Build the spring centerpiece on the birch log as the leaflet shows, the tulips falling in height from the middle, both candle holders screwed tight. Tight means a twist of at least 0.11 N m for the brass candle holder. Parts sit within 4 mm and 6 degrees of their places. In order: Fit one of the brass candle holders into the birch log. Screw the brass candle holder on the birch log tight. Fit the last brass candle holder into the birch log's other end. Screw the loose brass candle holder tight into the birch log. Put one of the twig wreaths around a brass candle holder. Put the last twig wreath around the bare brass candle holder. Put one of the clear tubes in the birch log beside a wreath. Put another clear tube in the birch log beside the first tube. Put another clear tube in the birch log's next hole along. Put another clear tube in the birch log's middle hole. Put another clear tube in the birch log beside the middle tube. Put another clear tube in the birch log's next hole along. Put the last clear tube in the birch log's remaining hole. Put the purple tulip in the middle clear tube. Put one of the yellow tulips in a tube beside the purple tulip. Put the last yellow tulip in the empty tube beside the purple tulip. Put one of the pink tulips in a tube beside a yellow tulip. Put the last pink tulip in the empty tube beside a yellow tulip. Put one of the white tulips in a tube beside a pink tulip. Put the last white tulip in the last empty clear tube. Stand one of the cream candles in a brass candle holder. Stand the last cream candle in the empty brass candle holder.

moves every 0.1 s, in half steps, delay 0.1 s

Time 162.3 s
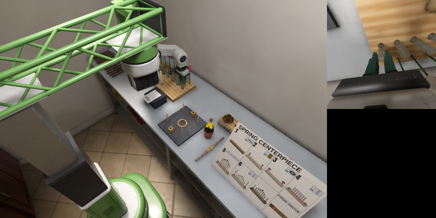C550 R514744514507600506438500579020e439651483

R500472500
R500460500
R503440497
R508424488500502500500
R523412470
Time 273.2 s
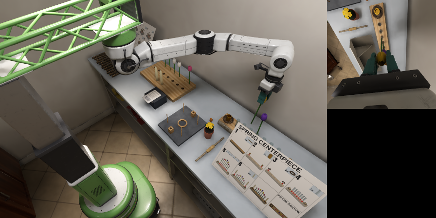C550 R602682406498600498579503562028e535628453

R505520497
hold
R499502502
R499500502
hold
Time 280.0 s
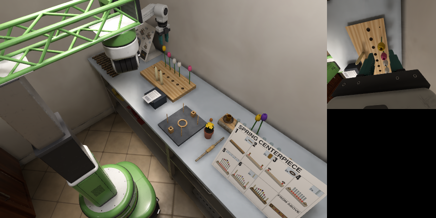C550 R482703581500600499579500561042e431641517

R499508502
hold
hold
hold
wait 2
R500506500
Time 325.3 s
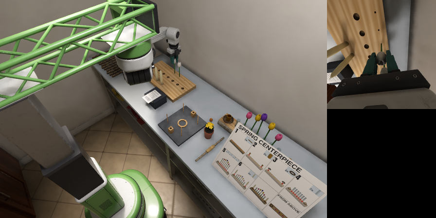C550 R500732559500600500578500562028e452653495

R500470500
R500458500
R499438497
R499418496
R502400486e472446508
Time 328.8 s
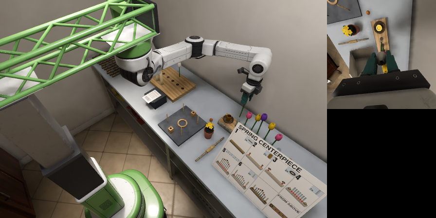C550 R590700421498600499578503562028e526645471

hold
hold
hold
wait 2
R499506497502500501500
R497512497
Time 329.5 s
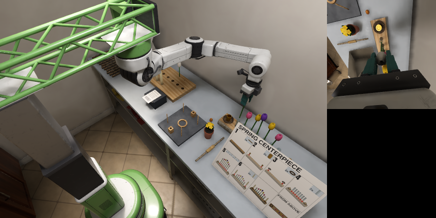C550 R590701421498600499578502562028e525646471

R497518497501500503500
R498524499
R500536500
R500546500
R500558500
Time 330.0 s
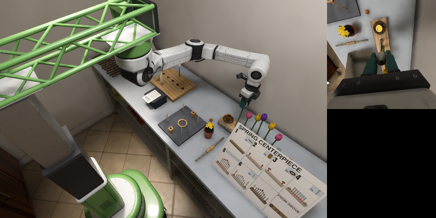C550 R590707421497600500578503562028e525649470

R500568500
R500572500
R499564497e497526491
R500548500
R500530500
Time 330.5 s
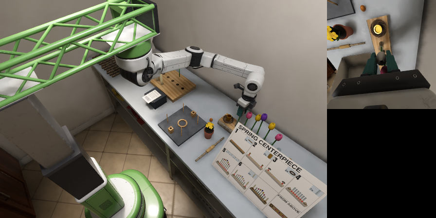C550 R590724421496600500578503562028e524658467

R500514500
hold
hold
R498498499500500500514
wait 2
R500500500
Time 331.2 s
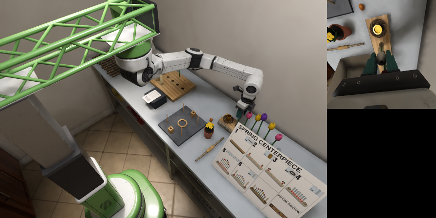C550 R590728421497600500578503562028e524659467

hold
hold
R500498500
R500488500
R500474500
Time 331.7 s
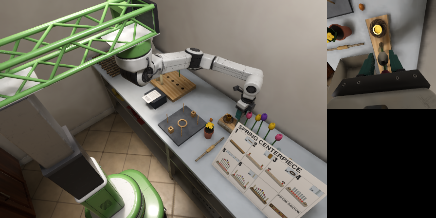C550 R590728421497600500578503562042e524659467

R500456500
R497442503
R489432515
R477430537e477462539
R457438566e450466557
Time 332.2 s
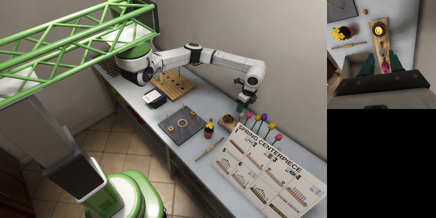C550 R589716422497600500578503562042e523654470

R440452594501500498500e422476569
R430468610e405484572
R426480615e399490564
R424488614e393494555
R424494614e392492546
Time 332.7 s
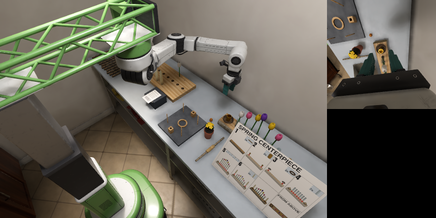C550 R572705449498600500578501562042e503648487

R426498617e393492538
R426500617e393494530
R426500617500500500500e396494522
R426500617e400492515
R426500617e408490510
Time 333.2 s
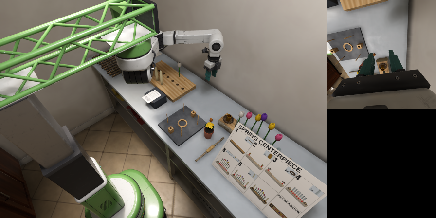C550 R552704480499600500578501562042e474646496

R426502617e417492504
R426502617503500499500e424490500
R426500617e429488498
R424504614e441494495
R426508615500500500500e451494494
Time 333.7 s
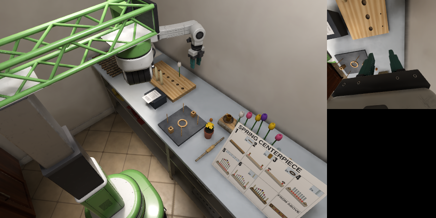C550 R534705509499600500579500562042e452644497

R426514615e464498494
R427522613e475504494
R435536603e487512494
R443548589e499516496
R462552559e504520495
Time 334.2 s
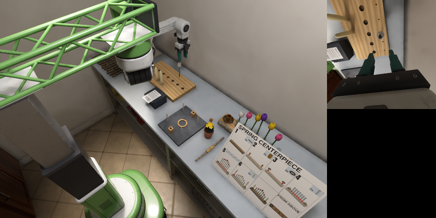C550 R513711541499600500579501562042e444645496

R479546531e508520496
R494530511e505514497
R499516502e501506498
hold
hold
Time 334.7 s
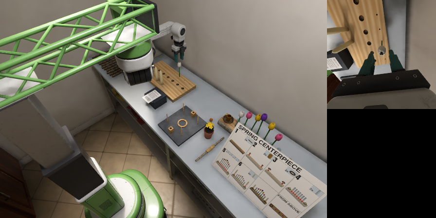C550 R509720547499600500579501562042e446649495

hold
R500500500
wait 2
R502506501501500498500
R501516503
R499530502
R500542500498502499500
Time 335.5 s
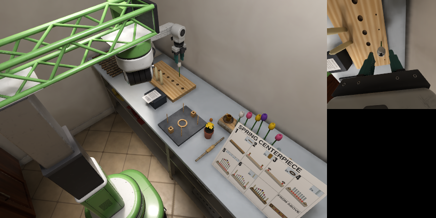C550 R509722547500600500578500562042e446650495

R501544498
R501538498
R500522500
R499512502
R500504500
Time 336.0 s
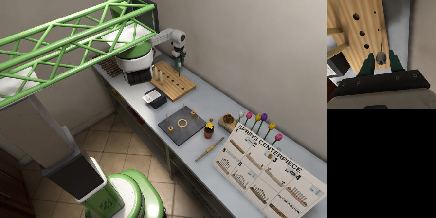C550 R509732547500600499579500561042e449655494

hold
R500498500500500500484
hold
hold
hold
hold
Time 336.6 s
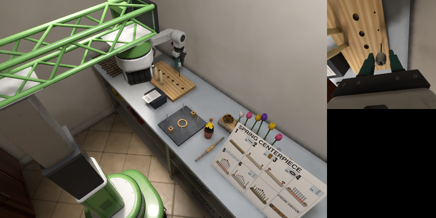C550 R509732547500600499579500561042e449655494

hold
hold
hold
R500490500500500500497
R500478500
R500462500
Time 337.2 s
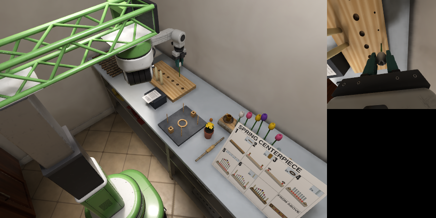C550 R509732547500600499579500561028e449655494

R501450496
R506432489e483462507
R514418477e482454509
R530418455500500500500
R543428434
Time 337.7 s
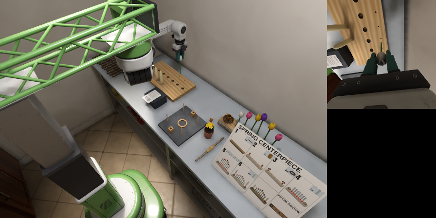C550 R511714544500600500579500561028e445647495

R554444419
R559456412e513480506
R562468407
R562476407
R563482405
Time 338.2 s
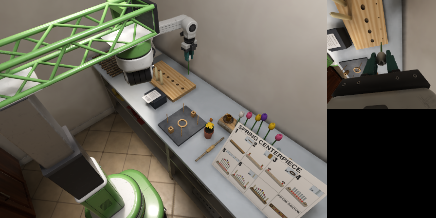C550 R526702522500600500579499561028e446641497

R563486405e549498506
R564490403499500502500e553496505
R564490403e560500503
R564492403e565504500
R563492405498500499500e570502498
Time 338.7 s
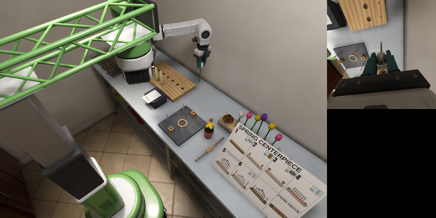C550 R543698496500600500579500561028e459641498

R562492407e573504495
R559492410e572504492
R548494425e566500490
R535494446
R520496471
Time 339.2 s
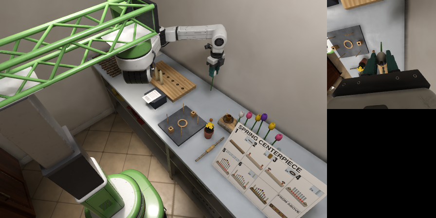C550 R558697474499600500579501561028e477642497

R509498486
R504500495
hold
hold
hold
B500496500
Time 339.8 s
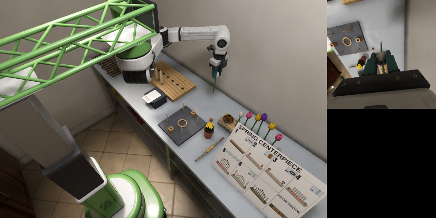C550 R560696471500600500579500561028e481642496

B500485500
B500471500
B500461500
B500456500
B500455500
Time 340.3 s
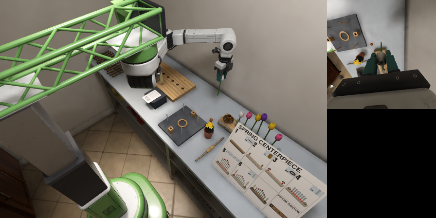C550 R567696462500600499579501561028e489642486

B500460500
B500471500
B500485500
hold
hold
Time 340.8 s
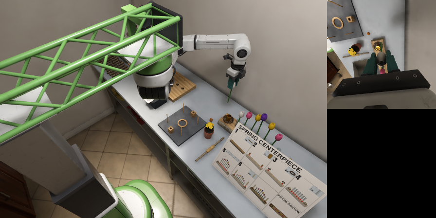C550 R578696448500600500579501561028e500642473

hold
hold
hold
R501486498 B500500500
R501468496
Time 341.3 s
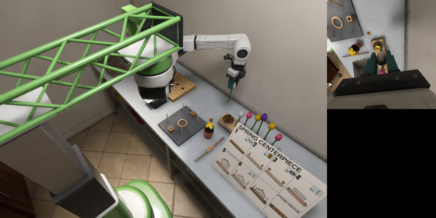C550 R578696447500600500579501561028e500642472

R509446484
R521432469
R538440443
R552458425e579470478
R564474416499500502500e590474469
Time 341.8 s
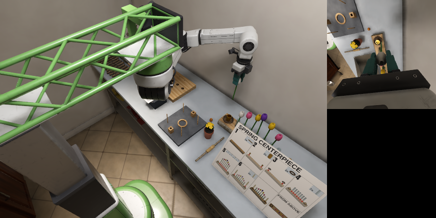C550 R583683441500600500579500561028e507636471

R570482416
R575488419
R580488423
R585488429e592484438
R586488430e585478435
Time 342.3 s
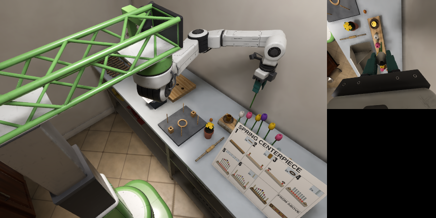C550 R600679421499600499579502561028e532632460

R581488426500500500500
R574488421
R563486411
R550488405
R535494400e548488432
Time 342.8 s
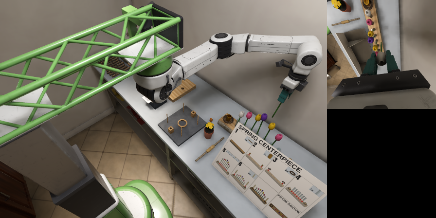C550 R621676401498600499579502562028e553628440

R520506401
R511536415
R507568433
R506590456
R502596475
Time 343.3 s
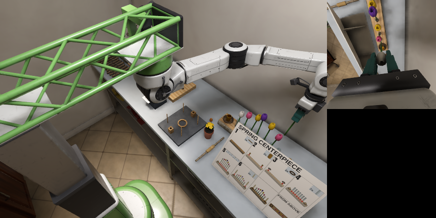C550 R628680376498600500579502562028e563630424

R501580490e498540493
R499558496e499524496
R501532498
R500514500
R500504500
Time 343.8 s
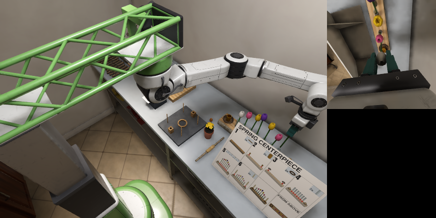C550 R629700371498600499579502561028e564640421

hold
hold
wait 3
R500504500499498502500
R499512502
R499520502
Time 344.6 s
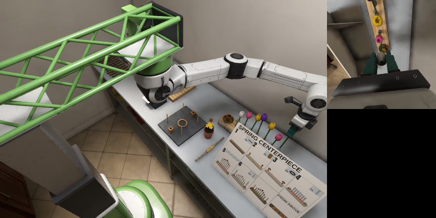C550 R629701371498600499579502562028e564640421

R500524500
R500534500
R498546499
R500560500
R501568498
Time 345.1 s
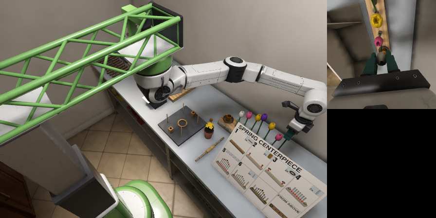C550 R629708372497600499578503562028e563645420

R498570499e497530489
R499564502
R500546500
R500532500
R500514500
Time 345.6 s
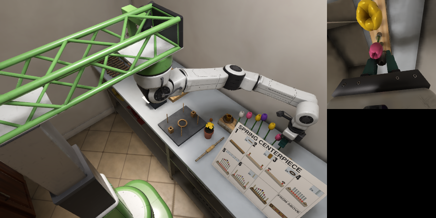C550 R629727372497600499578503562028e562653417

hold
hold
R498500499500500500514
hold
hold
R500498500
